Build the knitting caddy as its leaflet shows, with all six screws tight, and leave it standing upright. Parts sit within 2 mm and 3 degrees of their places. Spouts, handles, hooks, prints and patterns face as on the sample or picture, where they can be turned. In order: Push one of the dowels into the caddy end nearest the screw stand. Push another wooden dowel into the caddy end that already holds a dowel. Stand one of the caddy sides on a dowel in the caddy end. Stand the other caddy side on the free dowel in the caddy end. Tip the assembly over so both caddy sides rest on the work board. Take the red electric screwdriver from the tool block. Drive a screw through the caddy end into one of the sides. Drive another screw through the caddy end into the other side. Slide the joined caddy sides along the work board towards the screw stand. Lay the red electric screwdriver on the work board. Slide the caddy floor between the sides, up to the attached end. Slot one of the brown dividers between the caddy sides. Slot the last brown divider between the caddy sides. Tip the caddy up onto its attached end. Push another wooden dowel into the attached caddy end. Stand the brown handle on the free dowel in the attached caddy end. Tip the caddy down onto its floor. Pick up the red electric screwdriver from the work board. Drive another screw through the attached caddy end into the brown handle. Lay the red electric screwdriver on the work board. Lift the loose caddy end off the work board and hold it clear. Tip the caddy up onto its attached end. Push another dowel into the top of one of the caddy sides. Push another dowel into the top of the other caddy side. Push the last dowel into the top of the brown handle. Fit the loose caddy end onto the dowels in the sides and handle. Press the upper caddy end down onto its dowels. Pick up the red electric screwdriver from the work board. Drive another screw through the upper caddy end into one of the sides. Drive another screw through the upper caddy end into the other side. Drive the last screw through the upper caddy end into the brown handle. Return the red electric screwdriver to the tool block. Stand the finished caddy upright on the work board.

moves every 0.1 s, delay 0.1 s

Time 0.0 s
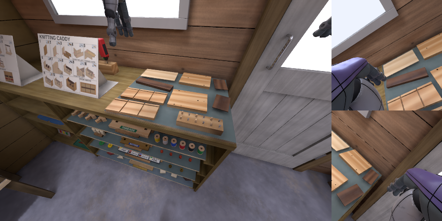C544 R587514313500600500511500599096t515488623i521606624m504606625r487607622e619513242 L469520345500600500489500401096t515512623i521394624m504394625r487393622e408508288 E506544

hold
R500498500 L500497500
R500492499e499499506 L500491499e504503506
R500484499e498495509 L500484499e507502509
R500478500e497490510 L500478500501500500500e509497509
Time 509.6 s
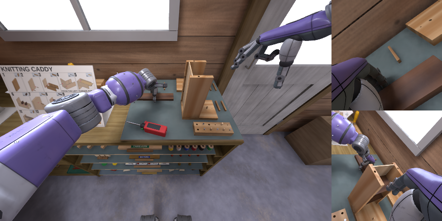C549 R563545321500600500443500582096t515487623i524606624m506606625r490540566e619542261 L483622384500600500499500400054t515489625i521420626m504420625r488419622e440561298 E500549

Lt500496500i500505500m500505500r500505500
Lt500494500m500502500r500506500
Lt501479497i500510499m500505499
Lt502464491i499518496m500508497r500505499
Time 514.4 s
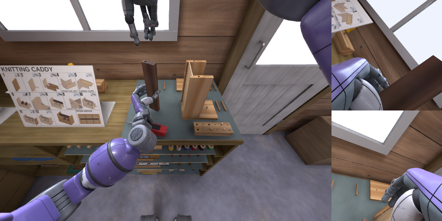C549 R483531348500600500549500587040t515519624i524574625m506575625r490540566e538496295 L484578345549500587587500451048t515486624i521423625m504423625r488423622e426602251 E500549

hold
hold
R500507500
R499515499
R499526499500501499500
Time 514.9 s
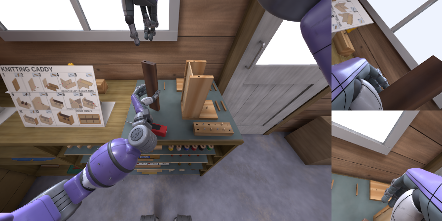C549 R483533348500600500549500587040t515519624i524574625m506575625r490540566e539497296 L484578345549500587587500451048t515486624i521423625m504423625r488423622e426602251 E500549

R499532499
R500533500501500499500
R500532500e504511505
R501528500
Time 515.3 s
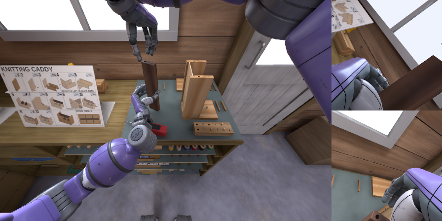C549 R483546348502600501549498587040t515519624i524574625m506575625r490540566e540503299 L484578345549500587587500451048t515486624i521423625m504423625r488423622e426602251 E500549

R501523499
R500517500
R500511500 Lt503460488m501513496r500507498
R500506500
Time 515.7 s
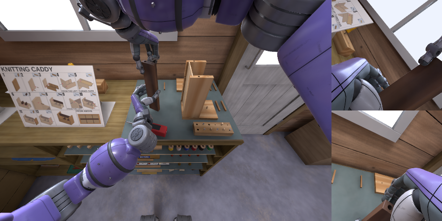C549 R483555348502600501549498587040t515519624i524574625m506575625r490540566e541507300 L484578345549500587587500451048t515486624i521423625m504423625r488423622e426602251 E500549

hold
hold
Rt500502500i500498500m500498500 Lr500506499
Rt500505500i500496500m500496500
Rm500496500
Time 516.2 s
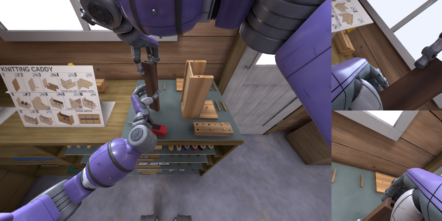C549 R483556348502600501549498587036t515521624i523573625m506573625r490540566e541507300 L484578345549500587587500451048t515486624i521424625m504423625r487423622e426602251 E500549

Rt500504500i500496500m500496500
Rt500503500i500496500m500496500
Rt500503500i500496500m500496500
Rt499503500i500496500m500496500
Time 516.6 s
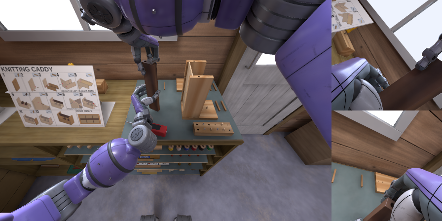C549 R483556348502600501549498587027t516526624i523568625m506568625r490540566e541507300 L484578345549500587587500451048t515486624i521424625m504423625r487423622e426602251 E500549

Rt499504500i500496500m500496500
Rt500504500i500496500m500496500
Rt500504500i500496500m500496500
Rt500504500i500496500m500496500
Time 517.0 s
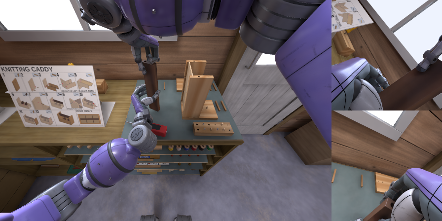C549 R483556348502600501549498587018t515530624i524563625m506563625r490540566e541507300 L484578345549500587587500451048t515486624i521424625m504423625r487423622e426602251 E500549

Rt500504500i500496500m500495500
Rt500501500i500500499m500499500
Rt501514495i499494498m500494497r500500498
Rt503528489i498488496m499489494r500500497
Rt505536482i497483493m499484491
